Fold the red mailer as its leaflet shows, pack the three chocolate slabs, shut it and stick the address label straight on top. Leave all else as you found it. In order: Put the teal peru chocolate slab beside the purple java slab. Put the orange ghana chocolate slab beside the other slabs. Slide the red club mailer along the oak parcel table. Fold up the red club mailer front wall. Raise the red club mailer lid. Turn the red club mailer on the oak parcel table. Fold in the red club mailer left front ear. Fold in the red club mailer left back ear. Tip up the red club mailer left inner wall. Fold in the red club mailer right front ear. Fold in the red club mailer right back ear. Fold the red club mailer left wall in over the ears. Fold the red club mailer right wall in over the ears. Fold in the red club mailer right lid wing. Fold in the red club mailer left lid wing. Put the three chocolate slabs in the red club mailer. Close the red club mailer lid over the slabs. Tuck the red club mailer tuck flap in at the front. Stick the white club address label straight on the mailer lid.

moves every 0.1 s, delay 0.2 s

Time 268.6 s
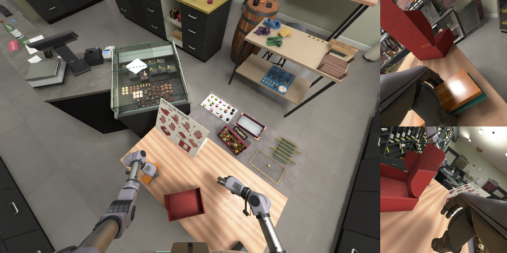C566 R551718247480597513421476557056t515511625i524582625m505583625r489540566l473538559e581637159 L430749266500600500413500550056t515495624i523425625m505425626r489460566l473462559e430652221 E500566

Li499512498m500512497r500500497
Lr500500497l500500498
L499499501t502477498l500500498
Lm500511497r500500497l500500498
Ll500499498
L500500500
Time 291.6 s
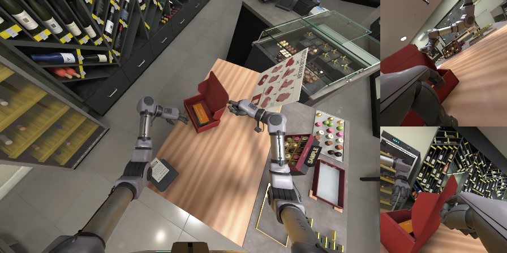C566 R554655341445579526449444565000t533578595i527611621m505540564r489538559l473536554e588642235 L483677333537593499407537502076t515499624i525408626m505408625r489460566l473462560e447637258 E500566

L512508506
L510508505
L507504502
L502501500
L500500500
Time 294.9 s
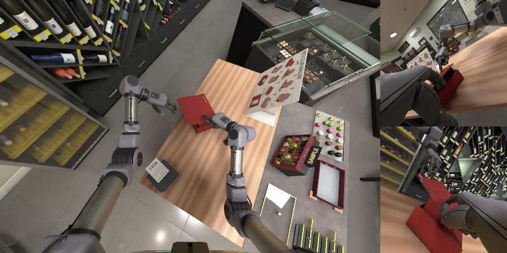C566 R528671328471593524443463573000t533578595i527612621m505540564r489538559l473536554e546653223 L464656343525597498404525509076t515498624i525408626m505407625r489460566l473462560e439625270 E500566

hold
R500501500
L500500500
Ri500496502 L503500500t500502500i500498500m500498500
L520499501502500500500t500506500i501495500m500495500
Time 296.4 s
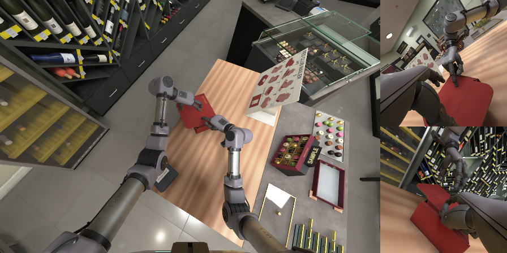C566 R527675328473593524443464574000t533578595i526609621m505540564r489538559l473536554e544653221 L499656345522597509403522510092t515507624i525400626m505399625r489460566l473462560e463624268 E500566

Ri500499501 L499517499
L499516500
L499515500
L500509500
Ri500501500
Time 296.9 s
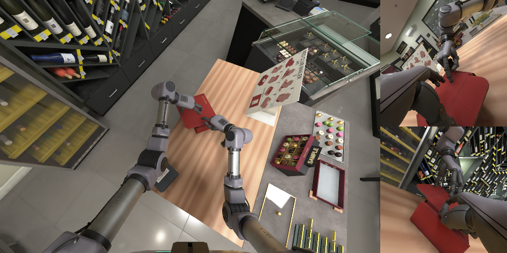C566 R527675328473593524443464574000t533578595i526609622m505540564r489538559l473536554e544653221 L500664345522597509403521510092t515507624i525400626m505399625r489460566l473462560e463625267 E500566

Ri500502499 L500500500
hold
R500498501
R501492502
R504487505500499501500 Lt501500500
R511491515500497503500
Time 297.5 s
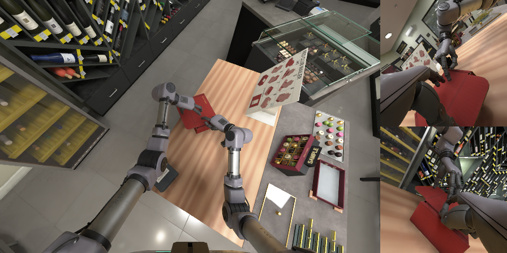C566 R527675328473593524443464574000t533578595i526610621m505540564r489538559l473536554e544653222 L500666345522597509403521510093t515507624i525400626m505399625r489460566l473462560e463625267 E500566

R519499526500495505500
R526503535500494506500
R529506539500493507500
R530508541499493508500
R530509540499493508500
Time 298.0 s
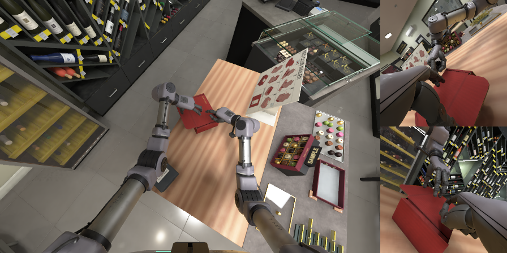C566 R536673340464591521440460569000t533578595i526610621m505540564r489538559l473536554e558650233 L500666345522597509403521510093t515507624i525400626m505399625r489460566l473462560e463625267 E500566

R525512534500494506500
R520517528501496505500
R510526515500498503500
R500532503 Lt500499500
R492525496
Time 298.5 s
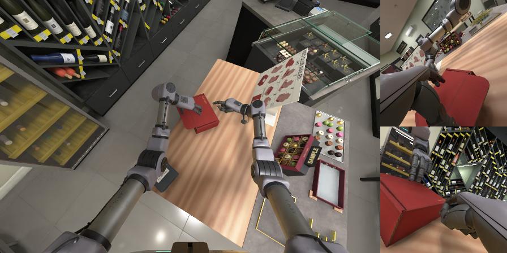C566 R548679358451586516438453563000t533578595i526610621m505540564r489538559l473536554e572634259 L500666345522597509403521510093t516507624i525400626m505399625r489460566l473462560e463625267 E500566

R490511495 Lt499499500
R494502497
R497500498500500500500
hold
hold
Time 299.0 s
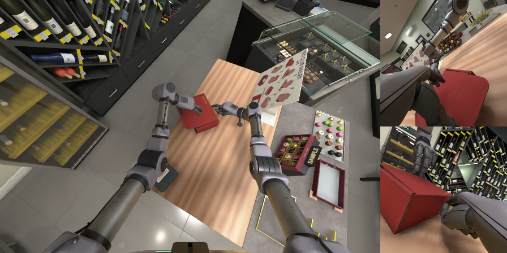C566 R545687357451586515438453563000t533578595i526610621m505540564r489538559l473536554e571631262 L500666345522597509403521510092t515506624i525400626m505399625r489460566l473462560e463625267 E500566

L500505500501500499500t500501500
L500510500501500497500
L500513500501500496500
L500513500502500496500
L503511501503500493500
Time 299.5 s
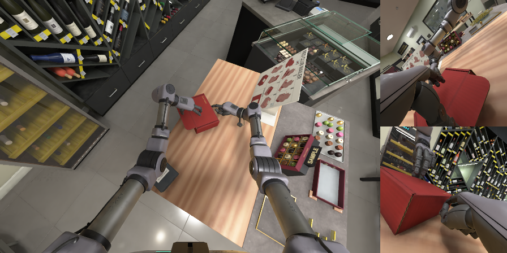C566 R545687357451586515438453563000t533578595i526610621m505540564r489538559l473536554e571631262 L500668345525596510403524510093t515507624i525400626m505399625r489460566l473462560e463626267 E500566

L506508501504500489500t500498501
L507507501505500488500
L508507502505501488500t499494502
L510505503504501488500t499492502
Ri500501500 L511503503503501490500t498490503
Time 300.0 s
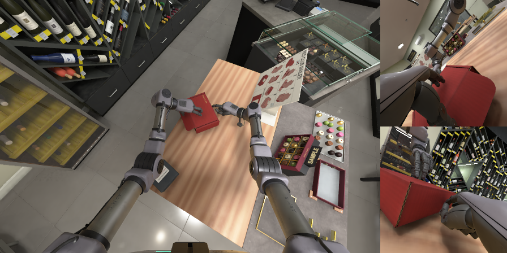C566 R545687357451586516438453563000t533578595i526609621m505540564r489538559l473536554e571631262 L502672346538591517408536512096t516513623i525400626m505399625r489460566l473462560e459628265 E500566

L511499503501501496500t498487504
L511494503498501502500t498485504
Ri500505499 L512490503497501506500t497483504
L512489503497501507500t497482504
L512490503496501508500t497483503
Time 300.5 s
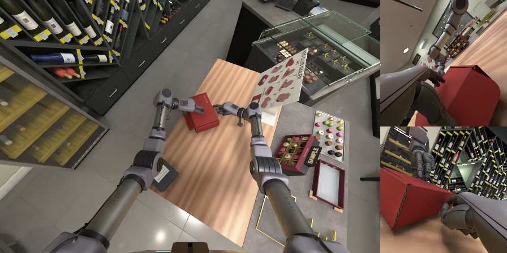C566 R546687357451586516439453564000t533578595i526605623m505540564r489538559l473536554e571631262 L506671348541589518409540513096t517513623i525400626m505399625r489460566l473462560e459627267 E500566

Ri501509497 L512490502496501508500t497483503
Ri501509496 L511490502497500507500t498483503
Ri501510496 L510491502497500505500
Ri501506497 L507490503498501505500t500498500
Ri500503498 L507490503498501505500t501503499
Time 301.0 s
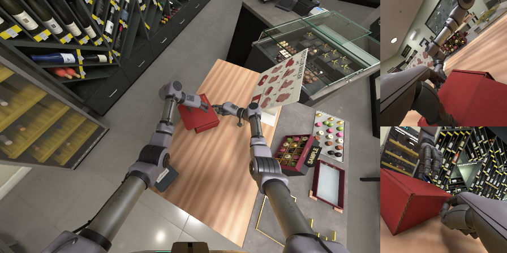C566 R545687357451586516439453563000t533578595i527612621m505540564r489538559l473536554e571631262 L510665349527595512404526511082t513497626i525400626m505399625r489460566l473462560e466620270 E500566

Ri500502499 L504494501t501507499
Ri500497501 L501498500t501507499
Ri499495502 Lt501508499
Ri499494502 Lt501507499
L499501499t501508499i500499500m500499500
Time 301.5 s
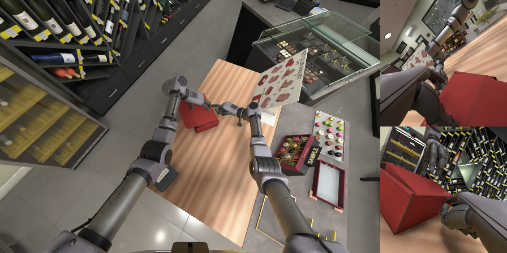C566 R545687357451586515438453563000t533578595i527615620m505540564r489538559l473536554e571631262 L512662350522597509403521511086t514501625i525400626m505399625r489460566l473462560e469615273 E500566

L493503497499500502500t501510497i500496499m500495500
L487505494498499504500t501510497i500495499m500494500
L484505493498499505500t501508497
L484505492498500505500
L485504493498500503500
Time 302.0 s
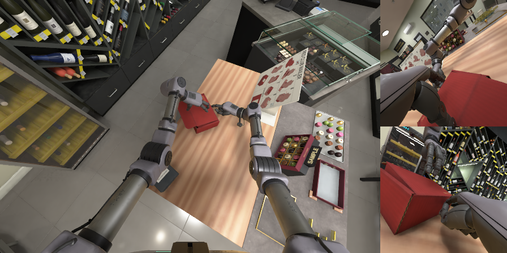C566 R545687357451586515438453563000t533578595i526610621m505540564r489538559l473536554e571631262 L508663349518598508402518510096t515514622i526395625m505394625r489460566l473462560e468617272 E500566

L484504493499500502500t501500500
L484504493t500499501
L485503493t500498501
L486503494500500499500t500497501
L487504495501500497500t500496501
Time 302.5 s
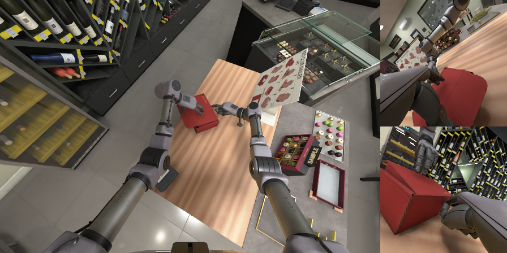C566 R545687357451586515438453563000t533578595i526610621m505540564r489538559l473536554e571631262 L500666345514599506401513510096t516517621i526394624m505394625r489460566l473462560e466622268 E500566

L491505497503500493500
L496505498504500490500
L500505500503500492500
L503503501502500494500
L505500502502500494500
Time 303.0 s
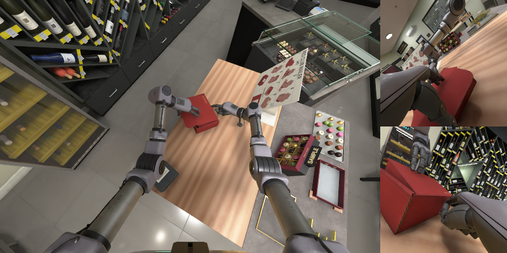C566 R545687357451586515438453563000t533578595i526610621m505540564r489538559l473536554e571631262 L495667343524596511403523510096t516513623i526393624m505393625r489460566l473462560e461628264 E500566

L506498502503500493500t499499501
L506497503503500493500
L507497503503500493500t498496501
L507497503502500494500
L508498503502501495500t498494502
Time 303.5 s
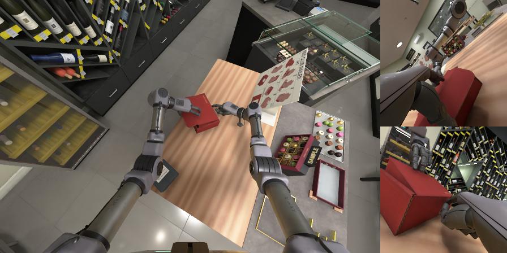C566 R546687357451586516438453563000t533578595i526609621m505540564r489538559l473536554e571631262 L498667344535592515407534511096t516516622i526394624m505393625r489460566l473462560e458630263 E500566

Ri500501500 L509498503502501496500t498492503
L509498503t498491503
R498501499 L510498503501500498500t498490502
Ri500502500 L510498503t497491502
L511499503t497492502
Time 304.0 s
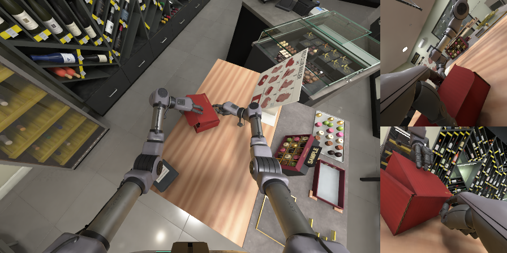C566 R546687357451585516439453564000t533578595i526609622m505540564r489538559l473536554e571631262 L502666346541589518409539512096t516516621i526394624m505393625r489460566l473462560e458630264 E500566

L511499504500501500500t497495502
Ri500503499 L511500504500501501500t498498501i500502501
L510501503t497501500i500502501
L508501501i500502501r500500503
L505501500499501501500
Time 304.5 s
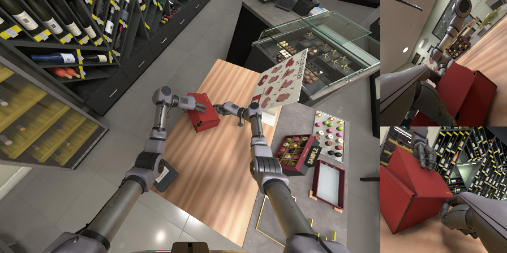C566 R547687358451585516439453564000t533578595i526608623m505540564r489538559l473536554e571631262 L506665348541589518409540512096t515517620i526394624m505393625r489460564l473462560e460628265 E500566

Li500499500
L503502500r500500504
hold
Ri500504498 Lr500500505
Lt496495502
Lt497485505i500503501m500507500
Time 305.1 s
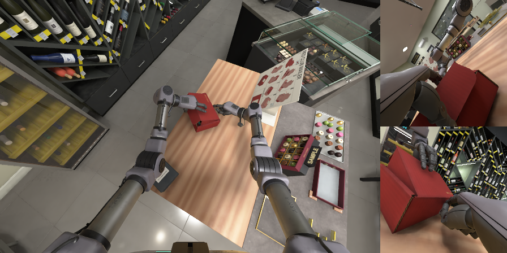C566 R547687358451585516440453564000t533578595i526608623m505540564r489538559l473536554e571631262 L507665348541590518409539512096t515521619i526394624m505393625r489461564l473462560e461627266 E500566

Ri501505497 Lm500519501
Lm500519501
Ri501506497 Lt497490503m500517500
Lt496492503i500498499m500519498
Lt496492503
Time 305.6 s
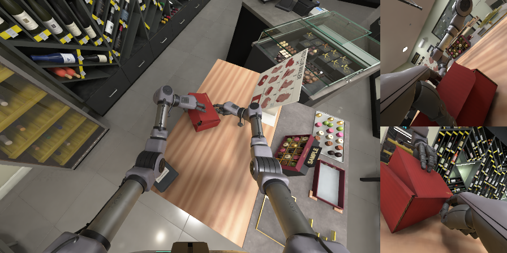C566 R547687358451585516440453564000t533578595i526608621m505540564r489538559l473536554e571631262 L506665348541589518409539512096t515516621i526396625m505406626r489460566l473462560e461627266 E500566

Lt496491503i500501500m500514499
Ri500505499 Li499505501m500501500
hold
Ri500503499 L502500500500500500500
hold
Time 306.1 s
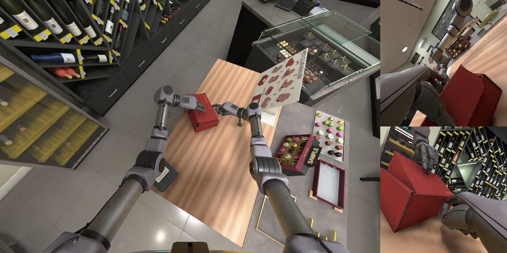C566 R546687357451586516439453564000t533578595i527611620m505540564r489538559l473536554e571631262 L507665348541590517409539512090t512514621i526397625m505422625r489460569l473462560e461626266 E500566

hold
hold
Ri500502499
L503499500
Ri500502500 L504498501
L506497501
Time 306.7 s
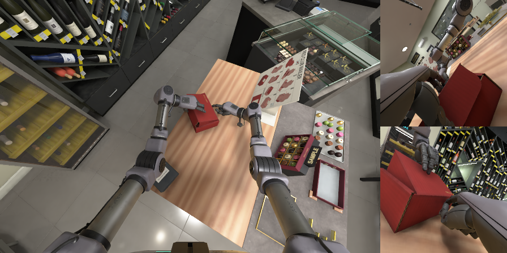C566 R546687357451586516439453564000t533578595i527611621m505540564r489538559l473536554e571631262 L507665348541590517409539512086t512511622i525400625m505419625r489460569l473462560e461626266 E500566

L506496501i499506500
L505495501
Ri500503499 L503496501i499506500
Li500505500
Ri500504498
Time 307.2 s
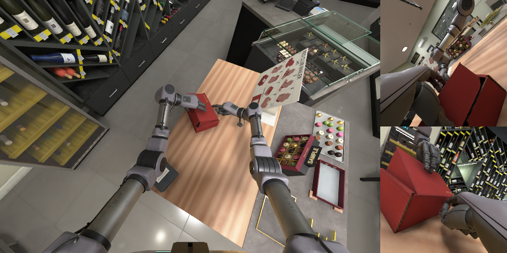C566 R546687357451586516439453563000t533578595i526610622m505540564r489538559l473536554e571631262 L509663349541590517409539512083t512510623i525405625m505420625r489460569l473462560e462625267 E500566

R500500500500500500500 L500500500500500500500
hold
Ri500502499
Ri500501499
hold
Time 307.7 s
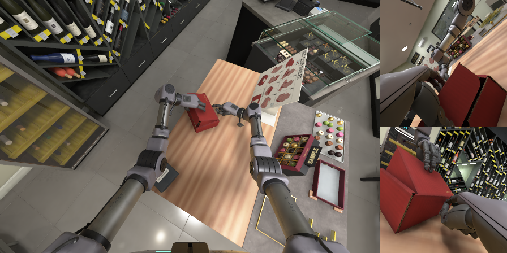C566 R546687357451586516439453564000t533578595i527612621m505540564r489538559l473536554e571631262 L509663349540590518409539512080t511510623i524410625m505420625r489460569l473462560e463625267 E500566

hold
Ri500501500 L503499500
L505497500500501499500
L506497501
Ri500501500 L506498501
L507499502
Ri500501500 L508500502
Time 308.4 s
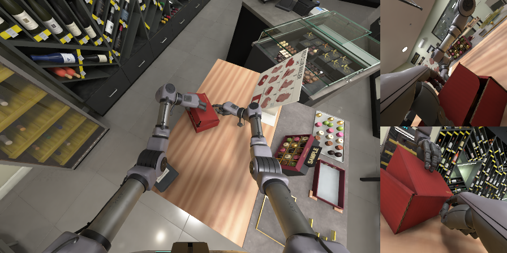C566 R546687357451586516439453564000t533578595i527611621m505540564r489538559l473536554e571631262 L510662349541590517409539512080t511510623i524410625m505420625r489460569l473462560e463625267 E500566

Ri500501499 L507500502
L505500501
hold
hold
hold
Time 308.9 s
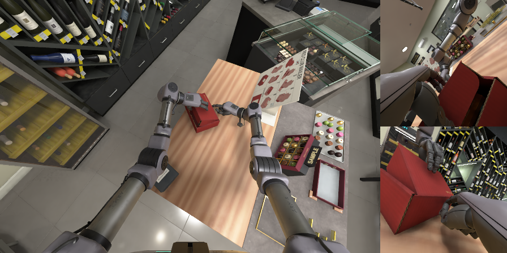C566 R546687357451585516439453564000t533578595i526610621m505540564r489538559l473536554e571631262 L512662350541590517409539512080t511510623i524410625m505420625r489460569l473462560e464623268 E500566

L502501500500501500500
L502504500499501501500
Ri500500501 L501505500499500502500
L501505499499500502500
L501506499499501502500
Ri500501499 L501506500499501503500
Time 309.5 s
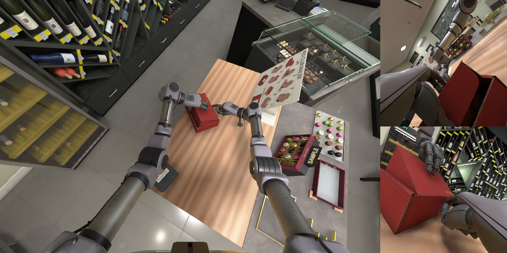C566 R546687357451585516439453564000t533578595i526610621m505540564r489538559l473536554e571631262 L512664350539591516408537512080t511509623i524410625m505420625r489460569l473462560e465622269 E500566

Ri500502499 L501505500499500504500
L501504500498500505500
Ri500500499 L501503500498500505500
Ri500500499 L501503500498500506500
L501504499498500507500m500502500
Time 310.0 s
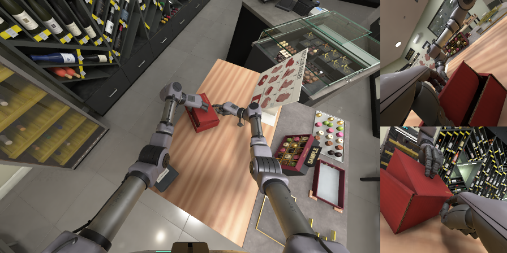C566 R546687357451585516439453564000t533578595i527611621m505540564r489538559l473536554e571631262 L512666350533593514406531511080t512509623i524410625m505419625r489460569l473462560e466620270 E500566

Ri500499500 L501504499497500507500
Ri500501500 L500504499498501506500
hold
Ri500500501
hold
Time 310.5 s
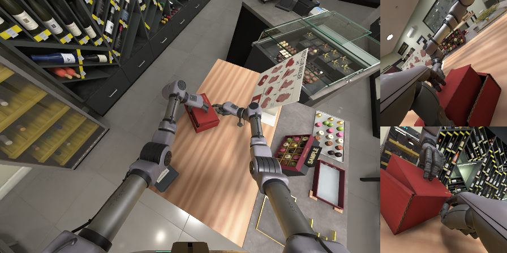C566 R546687357451585516439453564000t533578595i526610621m505540564r489538559l473536554e571631262 L512667350524597511403523511081t512510623i524410625m505418624r489460569l473462560e468617272 E500566

hold
L499502498
L497502498
L495502497499500501500
L495501496
L494501496
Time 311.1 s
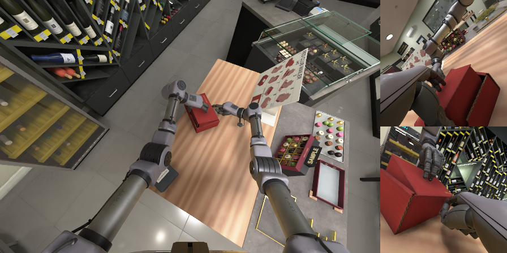C566 R546687357451585516439453564000t533578595i526610622m505540564r489538559l473536554e571631262 L511667349524597511403523511082t512510623i524410625m505417625r489460569l473462560e468618271 E500566

L494502497
L494502497m500508499
L495503498m500510498
L496504499m500511497
L497505499m500509498
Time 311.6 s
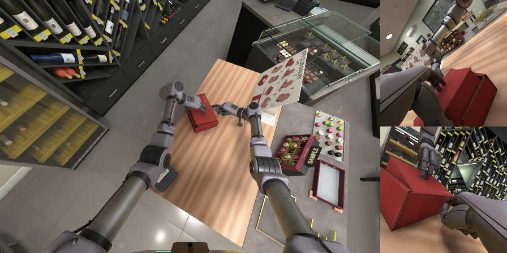C566 R546687357451586516439453563000t533578595i526610622m505540564r489538559l473536554e571631262 L508667348523597510403522510079t511508623i524410625m505419625r489460569l473462560e467620270 E500566

L498506499
L498506499
L498507499m500502500
L499507499m500501500
L500507499
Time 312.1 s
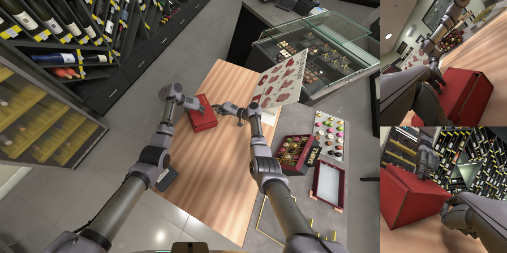C566 R546687357451586516439453563000t533578595i526610622m505540564r489538559l473536554e571631262 L507670348523597510403522510074t511508623i524410625m505428623r489460569l473462560e466621269 E500566

L500508499
L499508499
L499507499
L500507499
L500507499
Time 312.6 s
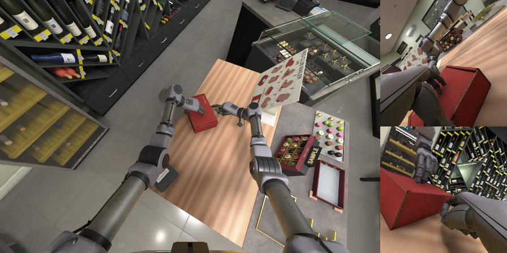C566 R546687357451586516439453563000t533578595i526610622m505540564r489538559l473536554e571631262 L507673347523597510403522511074t511508623i524410625m505428622r489460569l473462560e465621270 E500566

hold
hold
R505495501500501500500 L498501498
R511490502500503500500 L497496498t500499500m500501500
R514488500500504500500 L498492498t500501500i500499500m500500499
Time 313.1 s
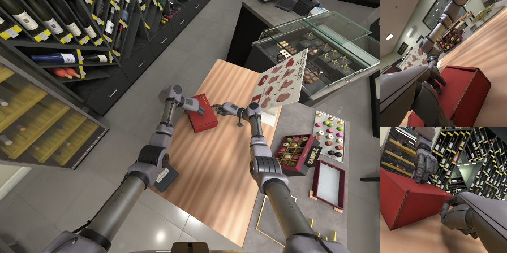C566 R546687357451586516439453564000t533578595i526610622m505540564r489538559l473536554e571631262 L507673347524596510403523511074t511508623i524409625m505428622r489460569l473462560e465621270 E500566

R513487497500504500500 L498487499t501502500i500497500m500494500r500500499
R511484490 L497482499t503504500i501494500m500486502r500500498
R511481480500501500500 L495475499t503505500i501492500m500479503
R511479471 L495467498t503503500i501490500m500476502r500500498
R510477466 L494464498m500479501
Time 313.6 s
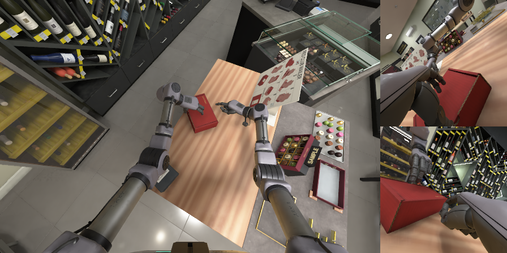C566 R553679355452586519442453567000t533578595i526610622m505540564r489538559l473536554e575636255 L505666347523597510403522511083t512511623i525405625m505419624r489460568l473462560e466623268 E500566

R510476464 L496476499i501494499
R509478466 Lm500494500
R506486478 Lm500498500
R502495492
L500499501
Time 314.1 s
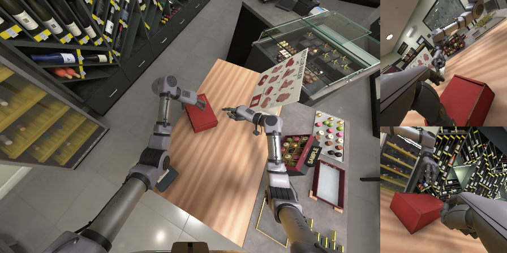C566 R558667337453586519442453567000t533578595i526610622m505540564r489538559l473536554e586643235 L503655346523597510403522511096t515512623i526395624m505395625r489460566l473462560e466623268 E500566

hold
hold
hold
R493494481500498496500
R485489460500496491500
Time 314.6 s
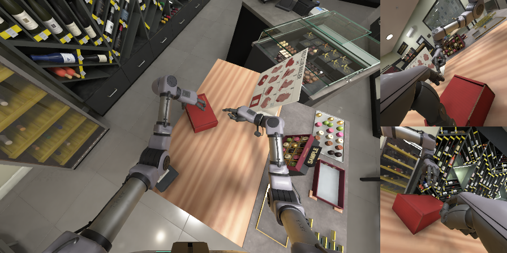C566 R558667337452586519442453567000t533578595i526610622m505540564r489538559l473536554e588643233 L503655346523597510403522511096t515513623i526394624m505394625r489460566l473462560e466623268 E500566

R482489450500495489500
R481488451500495489500
R482487453500494489500
R482487452500494489500
R482488452500495489500
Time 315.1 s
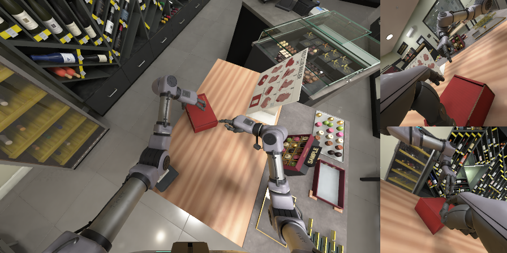C566 R551661315466593516430464562000t533578595i526610622m505540564r489538559l473536554e588647218 L503655346523597510403522511096t515513623i526394624m505394625r489460566l473462560e466623268 E500566

R483488455499495490500
R489493472499496494500
R497498491
R501500500
hold
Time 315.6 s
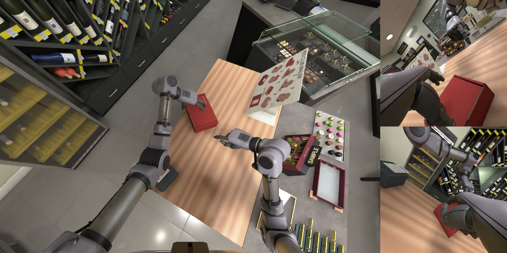C566 R544656295480597514421475556000t533578595i526610622m505540564r489538559l473536554e579651205 L503655346523597510403522511096t515513623i526394624m505394625r489460566l473462560e466622268 E500566

R499500500
R499496500e497497501 L500496500e500496500
R500489500e498489500 L500489500e500489500
R501482500e499482500 L500481500e500482500
R501476500e501479501 L500476500e500478500
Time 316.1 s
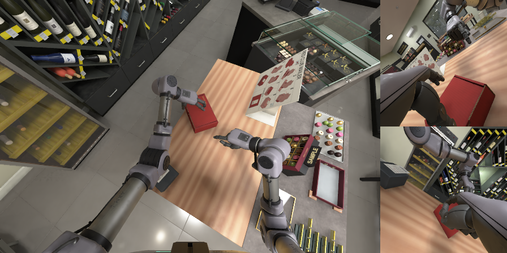C566 R544656295480597514421475556000t533578595i526610622m505540564r489538559l473536554e579652205 L503654346523597510403522511096t515513623i526394624m505394625r489460566l473462560e466623268 E500566

R500473500e501478503 L500473500e501478501
R500476500e500479502 L500476500e500478500
R500478500e499479501 L500478500e500478500
R500480500e499479500 L500481500e500479500
R500480500e499480500 L500480500e500479500
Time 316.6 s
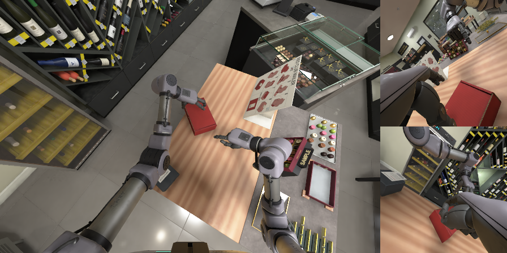C566 R544654295480597514421476556000t533578595i526610622m505540564r489538559l473536554e580652206 L503653346523597510403522511096t515513623i526394624m505394625r489460566l473462560e466623268 E500566

R500480500e499480500 L500480500e500480500
R500480500e499480500 L500480500e500480500
R500483500e498480499 L500483500e500480500
R501489500e497483497 L500489500e499483499
hold
